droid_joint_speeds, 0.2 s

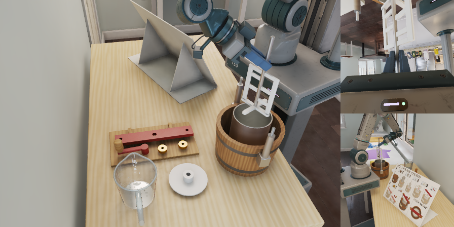R joints -6 19 8 117 38 86 34, 331 207 338, -65 49 -58, -60 -80 0, 9. Torso joints 595. Base. Camera 839 640 724, -36 -66 -66, -87 49 0

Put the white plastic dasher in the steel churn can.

[-0.01, 0.20, -0.01, 0.05, -0.01, -0.21, -0.15, 1.00, 0.000, 0.000, 0.000, 0.00]
